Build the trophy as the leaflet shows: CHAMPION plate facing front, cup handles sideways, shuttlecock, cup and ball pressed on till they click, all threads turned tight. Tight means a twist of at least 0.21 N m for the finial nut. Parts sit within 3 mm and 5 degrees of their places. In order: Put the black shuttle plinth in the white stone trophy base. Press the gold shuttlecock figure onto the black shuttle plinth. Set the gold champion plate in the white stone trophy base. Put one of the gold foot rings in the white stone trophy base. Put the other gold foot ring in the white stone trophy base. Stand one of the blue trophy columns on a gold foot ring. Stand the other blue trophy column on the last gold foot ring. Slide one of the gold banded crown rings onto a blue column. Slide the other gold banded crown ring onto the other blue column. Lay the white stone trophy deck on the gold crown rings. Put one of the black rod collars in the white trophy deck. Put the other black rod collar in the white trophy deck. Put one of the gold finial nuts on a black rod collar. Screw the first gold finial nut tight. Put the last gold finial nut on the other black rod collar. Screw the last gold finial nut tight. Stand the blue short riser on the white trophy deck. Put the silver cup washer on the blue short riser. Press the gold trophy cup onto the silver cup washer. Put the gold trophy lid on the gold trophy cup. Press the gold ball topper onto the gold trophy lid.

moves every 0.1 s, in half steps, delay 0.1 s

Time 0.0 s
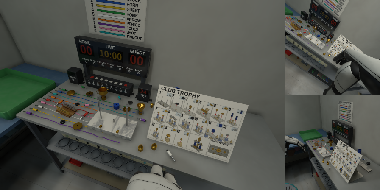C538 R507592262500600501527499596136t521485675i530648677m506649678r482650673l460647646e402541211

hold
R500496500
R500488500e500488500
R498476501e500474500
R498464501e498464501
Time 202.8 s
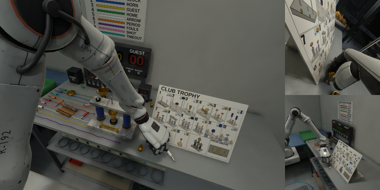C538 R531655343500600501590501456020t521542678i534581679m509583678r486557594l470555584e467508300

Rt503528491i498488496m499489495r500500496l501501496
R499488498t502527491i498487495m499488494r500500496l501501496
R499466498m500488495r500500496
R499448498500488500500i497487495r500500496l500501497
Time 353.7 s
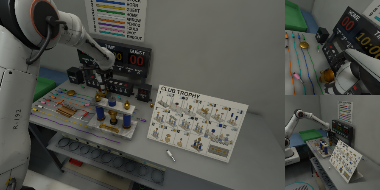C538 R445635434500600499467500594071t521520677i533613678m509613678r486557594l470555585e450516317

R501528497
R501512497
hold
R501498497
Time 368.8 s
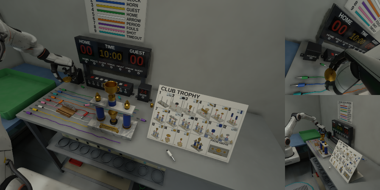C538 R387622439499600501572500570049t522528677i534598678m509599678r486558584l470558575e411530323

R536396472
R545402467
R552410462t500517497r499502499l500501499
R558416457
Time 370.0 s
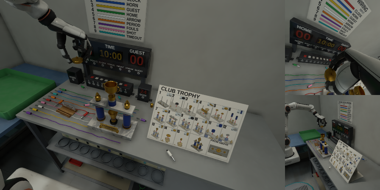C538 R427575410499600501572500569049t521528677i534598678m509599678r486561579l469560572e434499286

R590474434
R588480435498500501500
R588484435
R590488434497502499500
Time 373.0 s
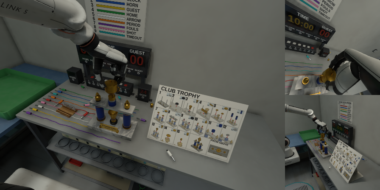C538 R474584375499600499572501569051t522527677i534599678m509599678r486561579l469560572e441495250

Rt500499500i500501500
Rt500498500i500502500m500502500
R500496500t500498500i500502500m500502500
R500476500t500495500i500508500m500508500r500499502l500499502
R502456499t500493500i500511500m500511500r500500505l500500504
R508444503t500496500m500509500r500499506l500498505
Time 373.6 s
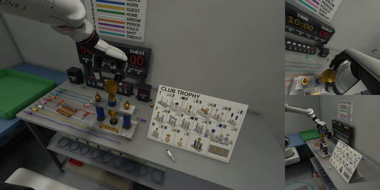C538 R474580375499600499572501569061t522523677i534604678m509605678r486561581l468559573e441495250

R518444512500502500500t500507500i499495500m500496500r500497512l502496510
R540462529498506501500t500515500i499488500m500488500
R559486545498506501500t500515500i500487500m500488500r500498507l501498506
R575502558500508500500t500513500i500489500m500488500
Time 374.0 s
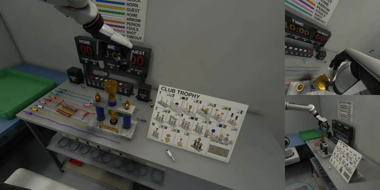C538 R480571380499600498574502567050t522530677i533601678m509602678r486557593l470555584e441495252

R584508563502508499500t499504500i500494500m500495500
R584514563502508499500t499504500i500496500m500495500
R583522562503510497500t500502499m500499500
R583532562503510497500t501507498i500496499m500496499r500500498l501501498
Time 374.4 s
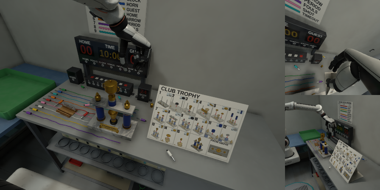C538 R498573394498600498578503562034t521538677i534593678m509594678r486557594l469555585e445495270

R578540559503510497500t500502500i500499500m500499500r500499500l501500500
R574550555504510499500r500500501
R568560550504508499500r500500501
R564570546505508496500i500501500
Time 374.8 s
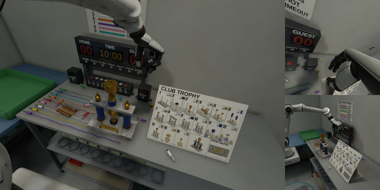C538 R512581405498600498582503557029t522541677i534591678m509592678r486557594l470555584e453500288

R553578541505510496500
R546586535503510497500
R540594529503508497500
R530598522504508499500
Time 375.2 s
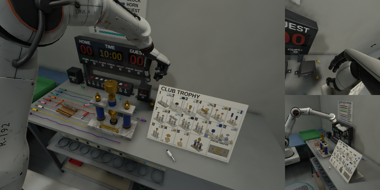C538 R525598415498600498586502552030t521541677i534592678m509592678r486557594l470555584e461508302

R524600516504510499500
R516600513503510497500
R510598509503508497500
R503588503503506497500
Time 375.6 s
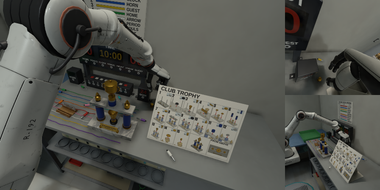C538 R532623420499600499589502545030t521541677i534592678m509592678r486557594l470555584e466516313

R502578499503506497500
R500560500
R497544499502502499500
R497522499
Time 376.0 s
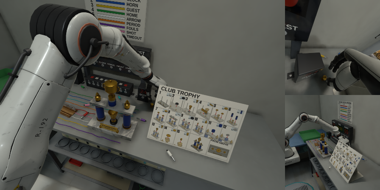C538 R532639420500600500591500542030t521541677i534592678m509592678r486557594l470555584e468523319

hold
hold
hold
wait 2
R499520498
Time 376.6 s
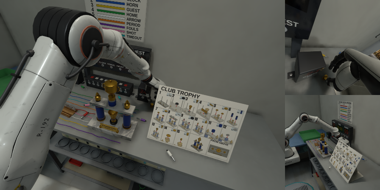C538 R532641420500600500591500541030t521541677i534592678m509592678r486557594l470555584e469524320

R499542498
R499552498
R499546498
R499536496
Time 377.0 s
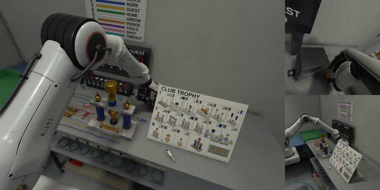C538 R532648420500600500591500541030t521541677i534592678m509592678r486557594l470555584e470527323

R499526496
R499514498
hold
hold
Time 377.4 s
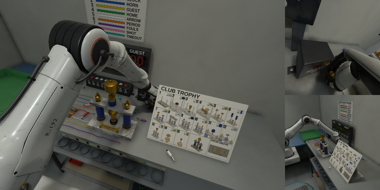C538 R532655420500600500591500541030t521541677i534592678m509592678r486557594l470555584e471530325

hold
R501496497t500506500i500495500m500495500
hold
Rt500506500i500495500m500495500
R499500498t500505500i500494500m500495500
Rt500505500i500495500m500495500
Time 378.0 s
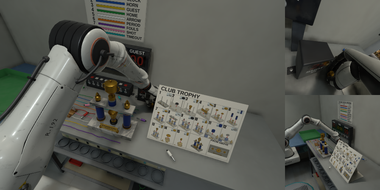C538 R532655420500600500591500541020t521546677i534588678m509587678r486557594l470555584e471530325

Rt500505500i500494500m500495500
R499498498t500506500i500494500m500495500
Rt500505498i499497499m500498499
Rt501515495i498494497m499494497r500501497l500501497
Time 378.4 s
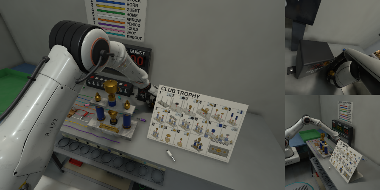C538 R532655420500600500591500541012t521549678i534582679m509583679r486557594l470555584e471530325

Rt503523491i497490496m499491495r500500496l501500496
Rt503525490i498488495m499489494r500500496l501501496
Rt503524491i498487495m499488494r500500496l501501496
R499496498r500500496l501501496
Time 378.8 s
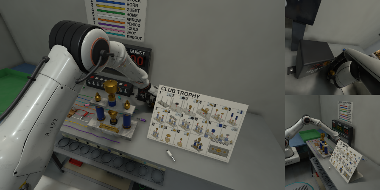C538 R532655420500600500591500541008t521553676i534583678m509582678r486557590l470556581e471530325

R499484498r500500496l500501497
R499472498m500489495r500501496l500501497
R499462498r500501496l500501497
R499458498
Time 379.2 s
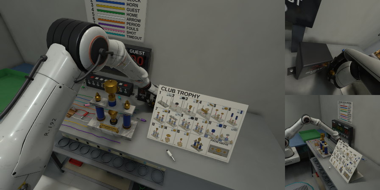C538 R532652420500600500591500541008t521553676i534582678m508582677r486557585l470557577e470528324

R500460500r499501496l500501497
R499470498
R499484498
R501492497r500502499l500501499
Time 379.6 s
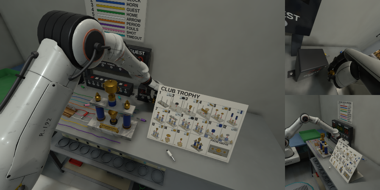C538 R532644420500600500591500541008t521553676i534582678m509582677r486558581l469559573e469525321

hold
hold
R499472498r499502499
R499442496
